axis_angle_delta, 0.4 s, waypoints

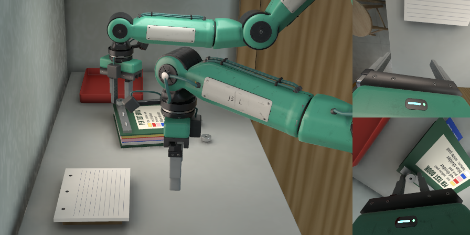R 717 -149 65, 0 0 -100, -90 43 0, 34. L 540 357 122, 0 0 -100, 0 -100 0, 110. Base. Camera 509 1388 668, 3 -92 -39, -100 -4 3

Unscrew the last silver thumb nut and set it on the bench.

right position: 0.0 0.0 0.1; rotation: 0.00 0.00 1.00 32.4; gripper: 2.3
left position: 0.0 0.0 0.0; rotation: 0.42 -0.91 -0.04 0.1
base: 0.0 0.0 0.0
